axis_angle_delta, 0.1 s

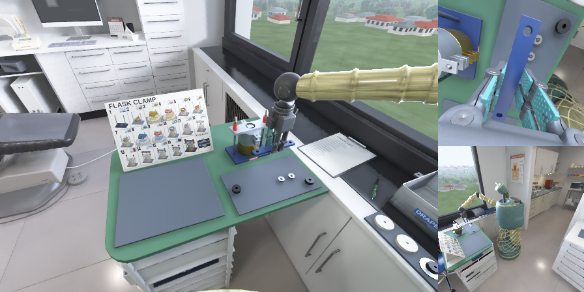R 695 -273 170, 0 0 -100, -96 -29 0, 26. Base. Head -5 40. Camera 135 -9 656, 76 -7 -64, -9 -100 0

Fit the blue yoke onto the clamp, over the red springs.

position: 3.9 1.5 3.3; rotation: -0.02 -0.74 0.67 0.7; gripper: 0.0
base: 0.0 0.0 0.0
head: -0.1 0.0
